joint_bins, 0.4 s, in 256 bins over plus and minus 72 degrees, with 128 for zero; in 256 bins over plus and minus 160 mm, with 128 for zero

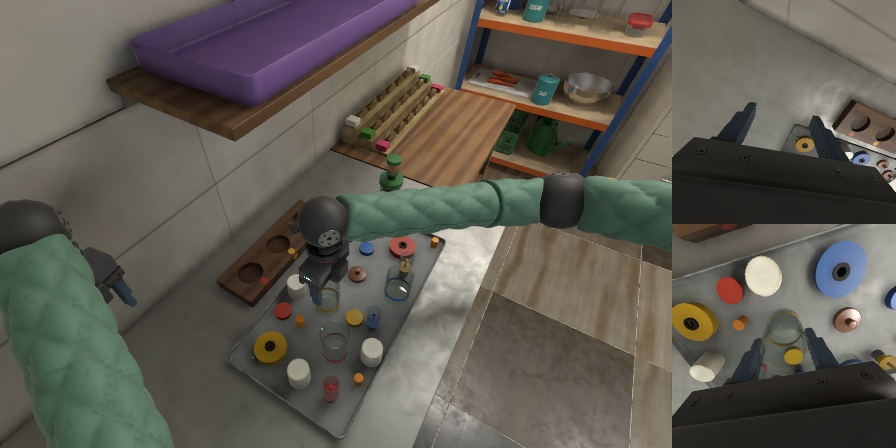R joints 56 28 -60 88 59 -99 49, 848 -109 75, 0 0 -100, 0 -100 0, 57. L joints 68 12 -37 49 40 -105 29, 1060 199 205, 1 0 -100, 18 -98 0, 75. Torso joints 762. Base. Camera 599 232 725, 37 -57 -73, -84 -54 -1

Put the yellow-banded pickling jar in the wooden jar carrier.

132 128 130 128 131 123 127 120 128 128 128 128 128 128 128 173 128 128 128 128
